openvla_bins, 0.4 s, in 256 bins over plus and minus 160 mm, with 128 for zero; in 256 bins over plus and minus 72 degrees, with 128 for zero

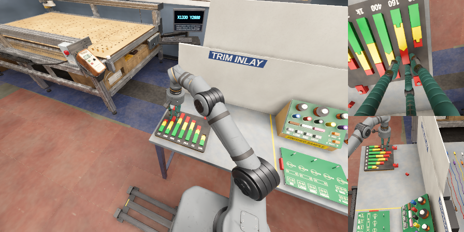R 4 5 841, -3 69 72, -99 10 -13, 32. Base. Camera 673, 0 -64 -77

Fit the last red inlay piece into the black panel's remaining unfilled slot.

134 116 115 128 132 132 64 128 128 128
